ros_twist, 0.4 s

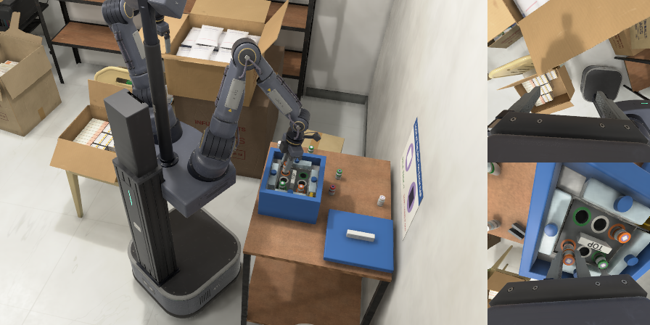R 279 -359 136, -12 7 -99, -51 -86 0, 22. L 311 456 292, 0 0 -100, 0 -100 0, 110. Base. Camera -754 -1111 1436, 51 48 -72, 71 -71 2

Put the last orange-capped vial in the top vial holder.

right_twist: {linear: {x: 0.001, y: 0.002, z: -0.022}, angular: {x: -0.02, y: 0.00, z: 0.01}}
right_gripper: {position: 0.015}
left_twist: {linear: {x: 0.000, y: 0.000, z: 0.000}, angular: {x: 0.00, y: 0.00, z: 0.00}}
left_gripper: {position: 0.110}
cmd_vel: {linear: {x: 0.000, y: 0.000}, angular: {z: 0.000}}
